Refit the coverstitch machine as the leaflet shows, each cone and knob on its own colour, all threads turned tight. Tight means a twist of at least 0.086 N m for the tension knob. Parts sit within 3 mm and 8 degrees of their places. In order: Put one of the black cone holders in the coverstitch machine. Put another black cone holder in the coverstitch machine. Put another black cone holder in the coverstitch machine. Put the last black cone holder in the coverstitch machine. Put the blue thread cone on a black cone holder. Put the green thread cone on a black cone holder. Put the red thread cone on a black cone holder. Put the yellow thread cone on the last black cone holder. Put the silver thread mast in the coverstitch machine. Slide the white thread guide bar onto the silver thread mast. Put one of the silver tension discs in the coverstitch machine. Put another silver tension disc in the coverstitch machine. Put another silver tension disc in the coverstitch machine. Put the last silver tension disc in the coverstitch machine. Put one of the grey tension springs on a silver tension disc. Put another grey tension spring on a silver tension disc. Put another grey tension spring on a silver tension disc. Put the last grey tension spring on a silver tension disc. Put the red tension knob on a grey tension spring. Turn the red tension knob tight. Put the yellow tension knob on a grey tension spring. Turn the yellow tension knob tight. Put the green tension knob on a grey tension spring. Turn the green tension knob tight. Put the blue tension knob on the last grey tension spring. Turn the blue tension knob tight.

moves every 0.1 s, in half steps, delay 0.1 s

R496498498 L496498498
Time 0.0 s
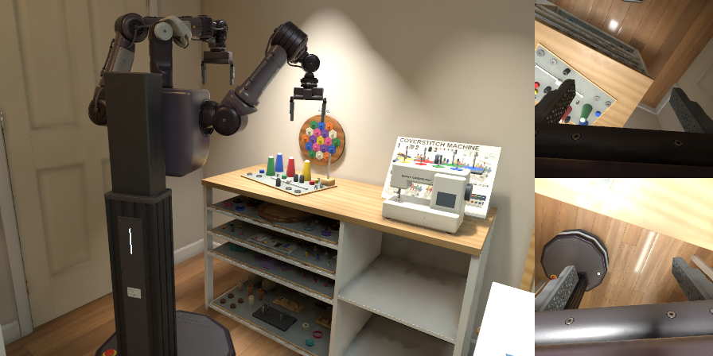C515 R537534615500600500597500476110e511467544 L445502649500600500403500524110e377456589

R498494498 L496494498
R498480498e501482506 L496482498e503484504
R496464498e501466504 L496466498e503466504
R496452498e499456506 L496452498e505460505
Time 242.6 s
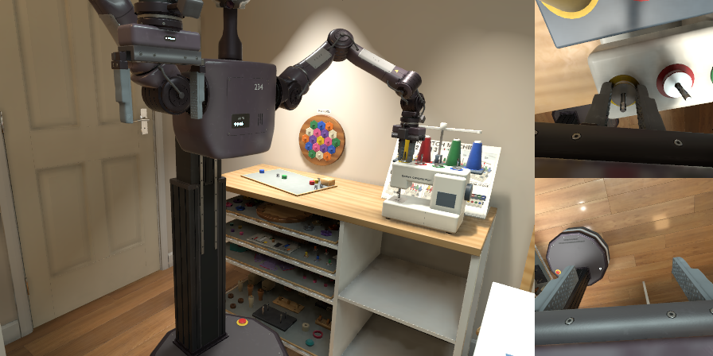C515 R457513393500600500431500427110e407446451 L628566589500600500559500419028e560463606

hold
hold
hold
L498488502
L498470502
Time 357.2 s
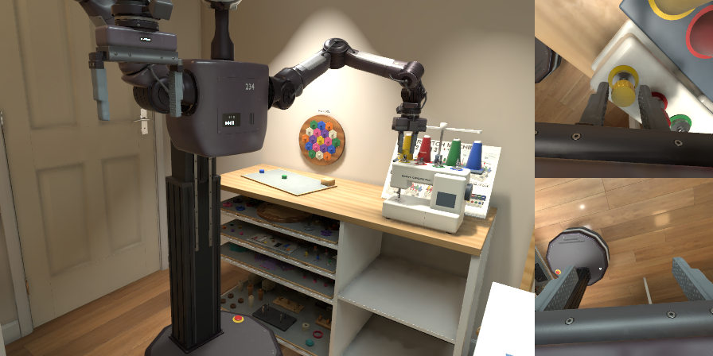C515 R447513399500600500429500429110e399446458 L628558588500600500598500520034e558470612

L498498500500396500500e502500496
L496498500500396500500e504502499
L496498501500396500500e502502498
L498498502500402500500e502504498
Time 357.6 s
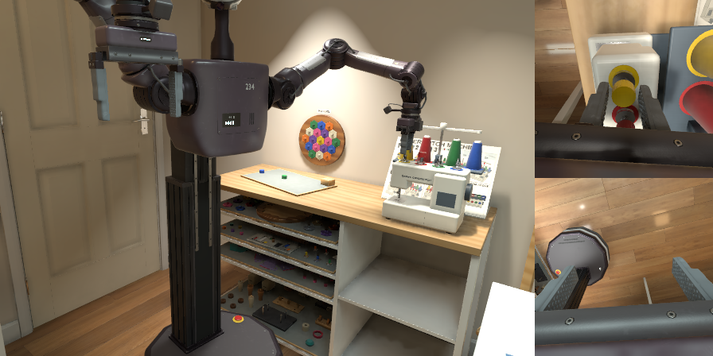C515 R447513399500600500429500430110e399446458 L628558589500600500553500584034e558470612

L498498500500440500500
L498498500500480500500
L496498501
hold
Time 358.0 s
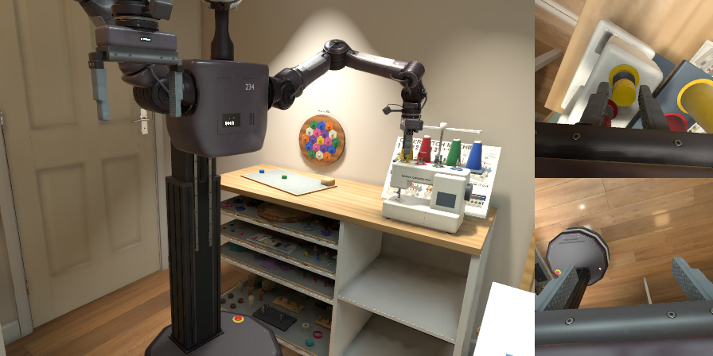C515 R447513399500600500429500430110e399446458 L628558589500600500519500598034e559471613

L496498501500502500497
hold
hold
L498498500500500498497
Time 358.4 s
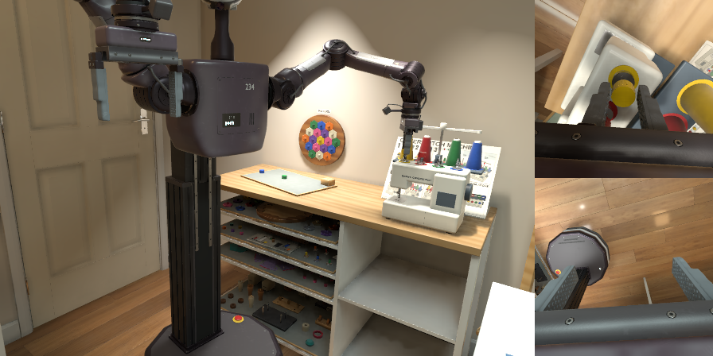C515 R447513399500600500429500430110e399446458 L628558589500600500520500598031e559471612

hold
L496498501500500500497
hold
L496498501500500500497
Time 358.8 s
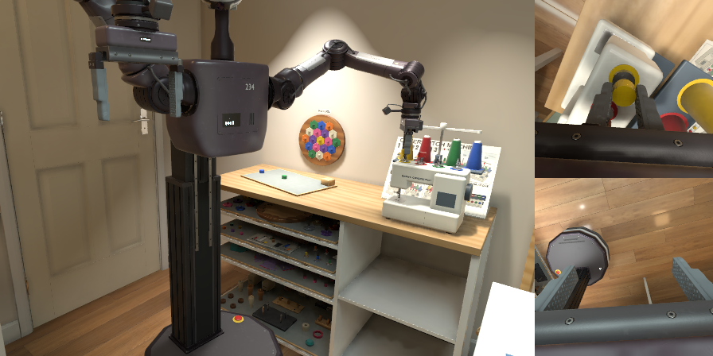C515 R447513399500600500429500430110e399446458 L628558588500600500520500598025e558471613

hold
hold
L496498501500506500500
L496498501500544500500
L496498501500584500500
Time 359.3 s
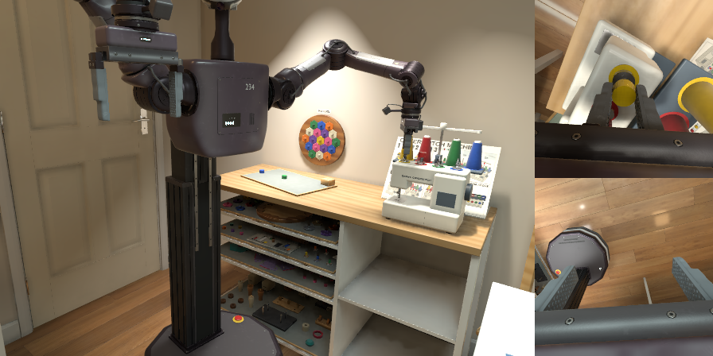C515 R447513399500600500429500430110e399446458 L628558588500600500534500594025e558470612

L496498501500600500500
L496498501500604500500e496468471
L496498501500606500500
L496498501502604500500
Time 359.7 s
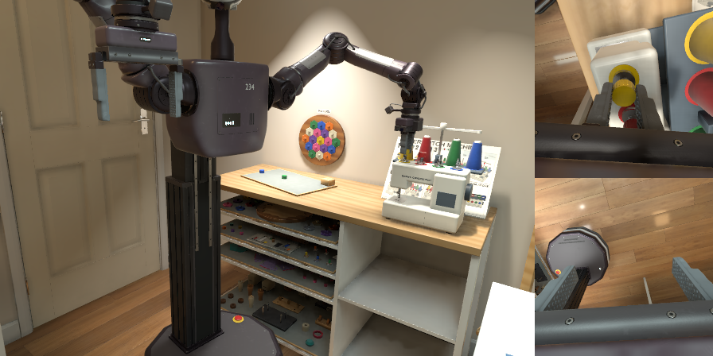C515 R446513399500600500429500430110e399446458 L628558588500600499594500533025e557464608

L496498501502604500500
L496498501500604500500
L496498501500604498500
L496498501500604498500
